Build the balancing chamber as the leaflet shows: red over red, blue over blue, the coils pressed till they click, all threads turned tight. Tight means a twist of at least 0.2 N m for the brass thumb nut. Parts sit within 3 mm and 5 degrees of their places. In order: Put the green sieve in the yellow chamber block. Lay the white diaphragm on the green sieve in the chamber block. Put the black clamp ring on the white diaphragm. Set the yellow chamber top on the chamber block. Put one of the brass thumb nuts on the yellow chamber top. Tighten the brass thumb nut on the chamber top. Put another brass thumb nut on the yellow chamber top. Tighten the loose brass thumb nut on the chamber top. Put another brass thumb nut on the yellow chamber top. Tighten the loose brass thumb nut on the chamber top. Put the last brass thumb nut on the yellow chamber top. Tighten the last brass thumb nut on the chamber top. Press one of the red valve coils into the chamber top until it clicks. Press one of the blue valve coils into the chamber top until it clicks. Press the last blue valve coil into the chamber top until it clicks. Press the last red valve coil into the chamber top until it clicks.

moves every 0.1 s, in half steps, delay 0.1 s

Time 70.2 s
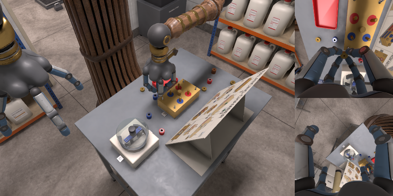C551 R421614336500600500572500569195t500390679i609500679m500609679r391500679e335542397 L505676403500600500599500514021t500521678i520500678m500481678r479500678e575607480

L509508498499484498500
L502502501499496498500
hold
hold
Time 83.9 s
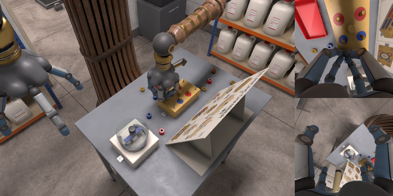C551 R420614336500600500572500569195t500390679i609500679m500609679r391500679e336542396 L508684401500600500595500470012t500516679i516499679m499484678r484501678e576601479

L501512502500596500500m502499501
L501512502500594500500r499499501
L501512502498594499500m503498501
L501512502498594499500e497494495
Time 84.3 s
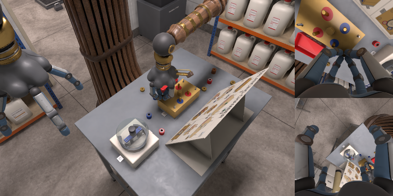C551 R421614336500600500572500569195t500390679i609500679m500609679r391500679e336542396 L508684401500600500552501414012t500516679i516500679m499485678r484501678e577596478

L501512502500594500500r499499502e495498495
L501512502500596500500
L501512504500596500500t500501500m503498502r498499502
L501512504498594499500i499501500m503499501r498499501
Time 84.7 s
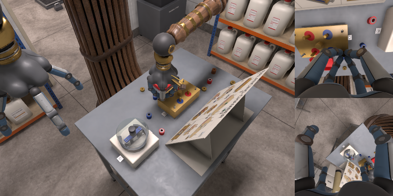C551 R421614336500600500572500569195t500390679i609500679m500609679r391500679e336542396 L508684401500600500492500400012t500516679i517499679m499484679r485500679e577593477

L501512502498594499500r497499501
L501512502500594500500m503498501
L501512502500596500500i499501499m504498501
L501512502500596500500t500499500
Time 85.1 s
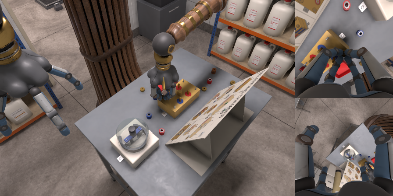C551 R421614336500600500572500569195t500390679i609500679m500609679r391500679e336542396 L508684401500600500423500437013t500517679i516499679m499484679r484500679e576589476

L499512504500594500500i499501500
L499512504499594502500i499501500
L501512502499596502500r497499502
L501512502500596500500r497499502
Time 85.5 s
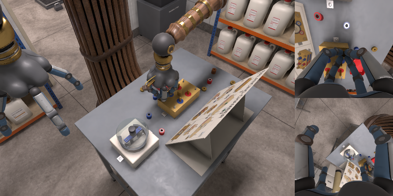C551 R421614336500600500572500569195t500390679i609500679m500609679r391500679e336542396 L508684401500600500400500494013t500516679i517500679m499484679r484500678e576585475

L499512504500594500500e493504494
L499512504500594500500e498506499
L501512504500594500500i499502500
L501512504500594500500m500500501
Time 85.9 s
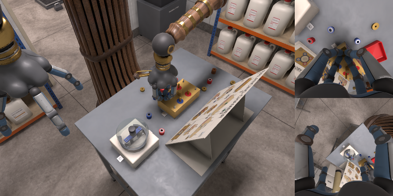C551 R420614336500600500572500569195t500390679i609500679m500609679r391500679e336542396 L508684401500600500427500568014t500516679i516499679m503482680r484500679e576584474

L501512504500596500500m499500500r497498502
L501512504500596500500
L501510502502594501500i499503500m498501499
L501508502502594501500
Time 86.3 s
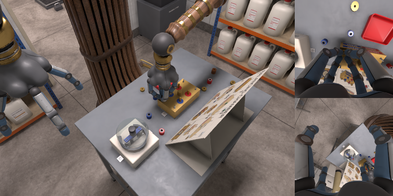C551 R420614336500600500572500569195t500390679i609500679m500609679r391500679e336542396 L508684401501600500489500599014t500516679i516499679m503482680r484500679e575581474

L501504504500594500500m498501499
L501502504500578500500m498501499
L501502504500540500500i500502500m498501500
hold
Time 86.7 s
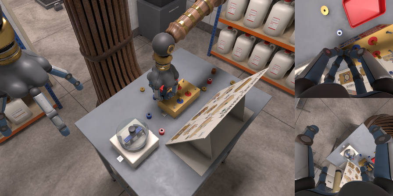C551 R421614336500600500572500569195t500390679i609500679m500609679r391500679e336542396 L508684401500600500548500588014t500516679i516501679m501483679r483500679e575579473

hold
L501496502500462500500i500501500
L501490502500422500500r501500500e500508500
L499488504500410500500i500499500r501501499e500508500
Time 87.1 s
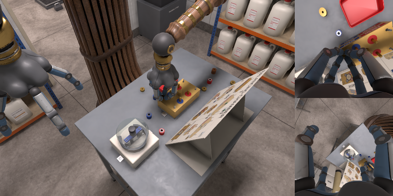C551 R421614336500600500572500569195t500390679i609500679m500609679r391500679e335542397 L508683401500600500546500589013t500516679i516502679m500483679r481498680e575579474

L499494504500408500500i501498500m501500500r502501499e498510499
L499496502500408500500r502501499
L501500502500408500500
L501500504498408499500
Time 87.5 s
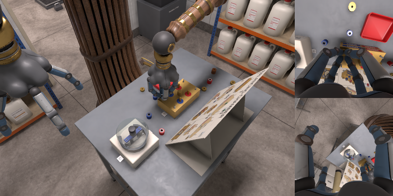C551 R421613336500600500572500569195t500390679i609500679m500609679r391500679e335541397 L508682401500600501485499599013t500516679i516501679m500484679r483499680e576581474

L499498502498408499500
L499498502500408500500
L501498504500408500500
L501498504500408500500
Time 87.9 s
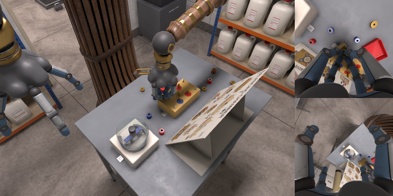C551 R421614336500600500572500569195t500390679i609500679m500609679r391500679e335542397 L508682401500600500419500558013t500516679i517500679m500484679r484500679e576582474

L499500504500408500500
L499500504500408500500
L499498502498408499500e499520502
L499498502498408499500
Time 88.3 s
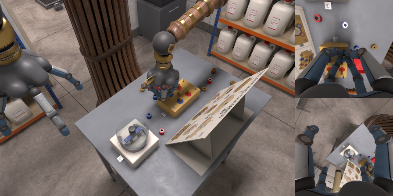C551 R421614336500600500572500569195t500390679i609500679m500609679r391500679e335542397 L508682401500600501400500490013t500516679i517500679m500484679r484500679e576584475

L499500504500408500500
L499498504500408500500
L499498502500408500500
L499498502500408500500
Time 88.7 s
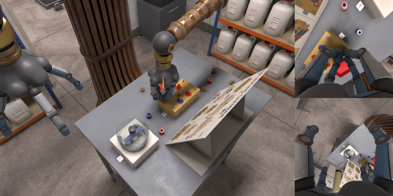C551 R421614336500600500572500569195t500390679i609500679m500609679r391500679e335542397 L508682401500600500431500427013t500516679i517500679m500484679r484500679e577587476

L499500504498408499500
L499500504498408499500
L501498502500408500500
L501498502500408500500
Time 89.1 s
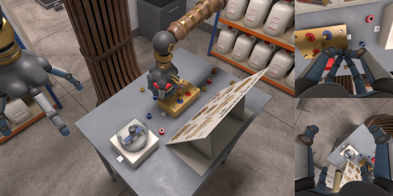C551 R421614336500600500572500569195t500390679i609500679m500609679r391500679e335542397 L508682401500600500496500400013t500516679i517500679m500484679r484500679e577589477

L499498504500408500500
L499498504500408500500
L499498502500408500500
L499500502500408500500e492524498
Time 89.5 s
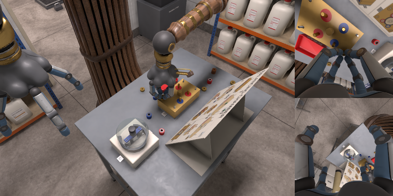C551 R421614336500600500572500569195t500390679i609500679m500609679r391500679e335542397 L508682401500600500555500417013t500516679i517500679m500484679r484500679e577592477

L499502504500408500500
L501508504500408500500
L501510502500416500500
L499506502500448500500
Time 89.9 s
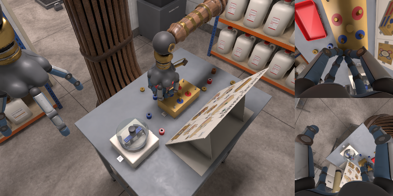C551 R421614336500600500572500569195t500390679i609500679m500609679r391500679e335542397 L508682401500600500596500473013t500516679i517500679m500484679r484500679e577597479

hold
Lr499502500
hold
L501502504500508500500m499499500
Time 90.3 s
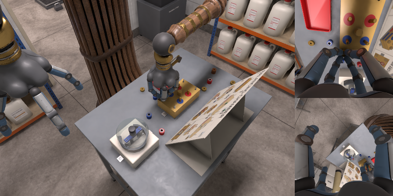C551 R420614336500600500572500569195t500390679i609500679m500609679r391500679e335542397 L508684401500600500600500505012t500516679i517500679m501484679r485499679e577599479

L501506504500540500500
L499510502500576500500
L499512502501592498500r499501501
L501510504501594498500t500501500i499500500
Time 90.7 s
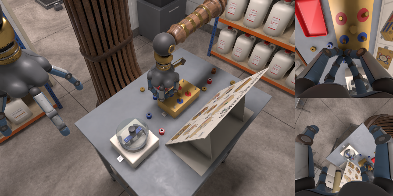C551 R421614336500600500572500569195t500390679i609500679m500609679r391500679e336542397 L508684401500600500597500476012t500516679i517500679m500484678r484501678e577597478

L501510504500596500500
L501510502500596500500r498500502
L501510504500594500500i499501500
L501510504500594500500
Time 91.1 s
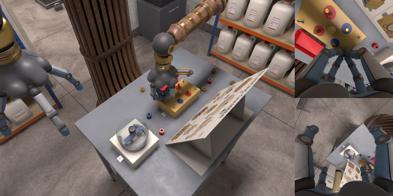C551 R420614336500600500572500569195t500390679i609500679m500609679r391500679e336542396 L508684401500600500558500418013t500516679i517499679m500484678r485501678e577593477

L501512502500596500500m500499501r497499502
L501512502500596500500e495496495
L501512504500594500500i499502500e495496495
L501512504501594498500e492498492
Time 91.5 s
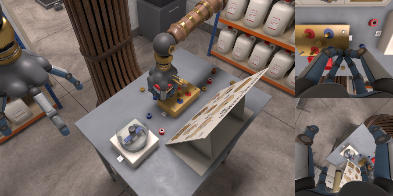C551 R420614336500600500572500569195t500390679i609500679m500609679r391500679e336542396 L508684401499600500499500400013t500517679i517499679m500484679r485500678e577589476

L499510502501596498500
L499512502500596500500t500499500r496499502
L501512504499594502500
L501512504500594500500i499502500m501499501r496499502
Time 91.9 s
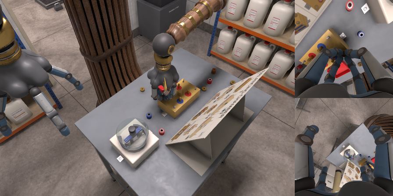C551 R421614336500600500572500569195t500390679i609500679m500609679r391500679e336542396 L508684401500600501427500432013t500517679i516499679m499484679r484500678e576587475

L499512504498594499500
L499510504500596500500i499502500
L501512504500596500500
L501512504500594500500r496499503
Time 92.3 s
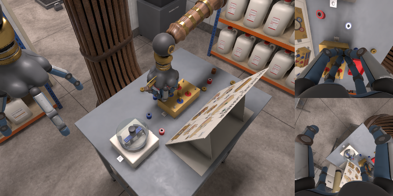C551 R421614336500600500572500569195t500390679i609500679m500609679r391500679e336542396 L508684401500600500400500496013t500516679i516500679m500484679r484500678e576584474

L501512504500594500500i499502500
L499512504500594500500r496498503
L499512504500596500500
L499512504502596501500
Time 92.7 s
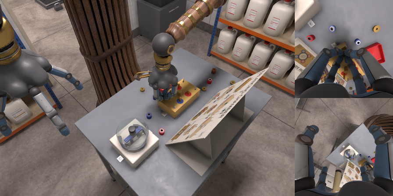C551 R420614336500600500572500569195t500390679i609500679m500609679r391500679e336542396 L508684401501600500422501562013t500516679i516500679m500484679r484500679e575581474

L501512504502594501500
L501512504499594502500
L501512504500596500500m501498501
L499510504500596500500e493508494
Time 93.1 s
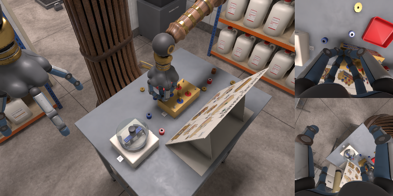C551 R420614336500600500572500569195t500390679i609500679m500609679r391500679e336542396 L508684401500600500473500596013t500516679i516500679m500484679r484500679e575580474

L499506504500594500500r495498503
L501504504500588500500
L501504504500556500500
Lr495499502
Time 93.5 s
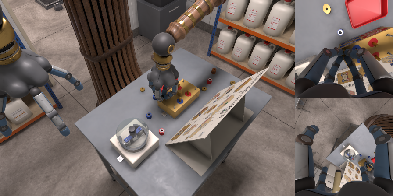C551 R421614336500600500572500569195t500390679i609500679m500609679r391500679e336542396 L508684401500600500549500587013t500516679i516500679m500483679r484500679e575579473

Li499502499
Lr499500499
L499502502500496500500r503501498
L499496502500462500500r504501498
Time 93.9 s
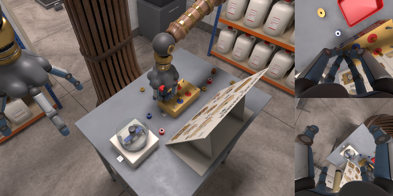C551 R420614336500600500572500569195t500390679i609500679m500609679r391500679e336542397 L508684401500600500556500583013t500516679i516500679m500483679r480499681e575579473

L499490504500426500500i499501499m500499500
L499488504500412500500r502501499
L499492502500408500500i501498500m499501499
L499496502500408500500
